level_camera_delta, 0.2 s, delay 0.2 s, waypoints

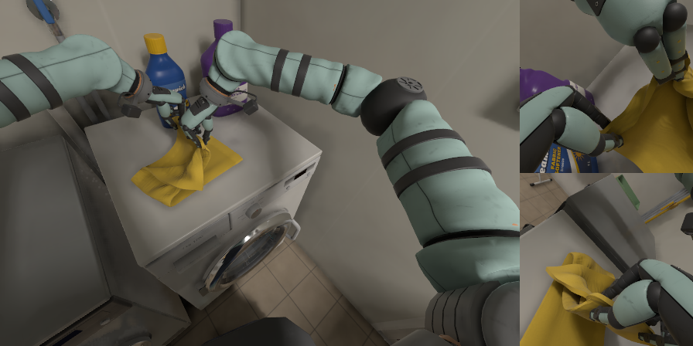R -121 321 365, -4 99 12, -88 3 -48, 0, tips 12 30 105, 15 44 106, 5 38 53. L -190 319 431, 0 100 9, -70 7 -71, 0, tips 13 -30 105, 14 -44 105, 5 -38 53. Base. Head -20 38. Camera 1289, 6 76 65, 100 -7 0

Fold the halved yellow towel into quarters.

R502502501500500500500t502517494i501483493m500500500 L501502501501501500500t501486495i503514494m500500500 B500500500 E503499
